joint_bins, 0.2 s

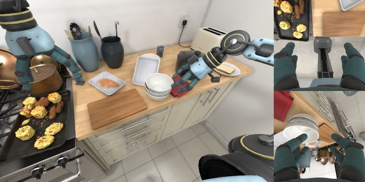R joints 49 113 -44 122 -51 61 51, 397 -350 191, 35 45 -82, -74 67 5, 55, tips 19 -35 131, 19 35 131, -19 35 131, -19 -35 131. L joints 132 21 -108 78 -52 97 -37, 474 83 307, 0 0 -100, 0 -100 0, 112, tips 19 66 131, 19 -66 131, -19 -66 131, -19 66 131. Torso joints 749. Camera 127 -35 517, 64 -28 -71, -40 -91 0

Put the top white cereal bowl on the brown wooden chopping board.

116 101 152 120 103 153 128 127 128 128 128 128 128 128 128 128 128 128 128 128 128 128 128 128 128 128 128 255 128 128 128 128 128 128 128 128 128 128 128 128 128
